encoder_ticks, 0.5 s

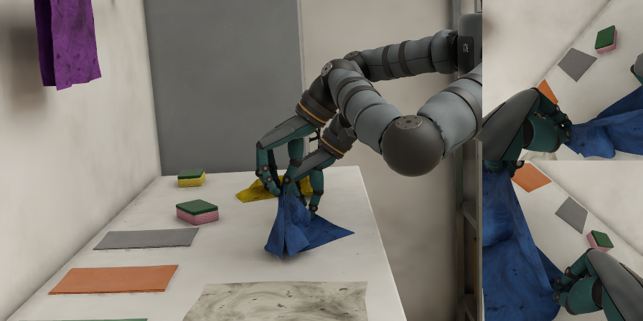R joints 83 37 -109 122 32 -76 100, 423 -70 30, 3 2 -100, 100 0 3, 0, tips 15 37 125, 22 49 125, 4 49 125, -13 47 122, -27 49 109. L joints 62 40 -61 122 39 -91 54, 458 91 128, 7 6 -100, -98 21 -6, 0, tips 16 -41 124, 22 -54 127, 4 -51 125, -13 -47 121, -28 -49 109. Torso joints 774. Camera 380 1201 401, 13 -97 -19, -99 -11 -8
2994,2467,807,3438,2415,1188,3191,0,15,37,125,22,49,125,4,49,125,-13,47,122,-27,49,109,2749,2499,1352,3437,2493,1012,2668,0,16,-41,124,22,-54,127,4,-51,125,-13,-47,121,-28,-49,109,774

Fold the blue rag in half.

2959,2440,825,3409,2415,1148,3259,0,17,53,120,20,39,121,4,45,123,-13,47,122,-27,49,109,2735,2503,1349,3422,2492,1030,2661,0,16,-54,119,20,-43,123,4,-46,123,-13,-47,121,-28,-50,109,774
